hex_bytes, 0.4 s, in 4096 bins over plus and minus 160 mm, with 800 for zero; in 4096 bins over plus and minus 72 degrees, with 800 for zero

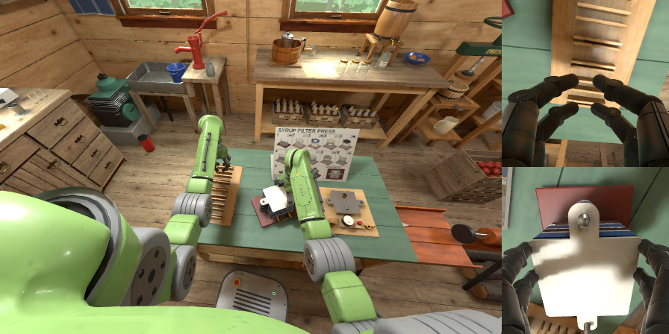R 162 720 377, -1 100 1, 34 1 -94, 114, tips 18 -65 148, 18 65 148, -18 65 148, -18 -65 148. L -148 671 500, 0 100 0, -100 0 1, 14, tips 18 15 146, 18 -15 146, -18 -15 147, -18 15 147. Base. Camera 841, 0 80 60, 100 0 0

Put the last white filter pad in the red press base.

7FE7F884D7FA80E8033CB800800800800800800800800800800800800800800800800800800E2F800800800800800800800800800800800800800800800
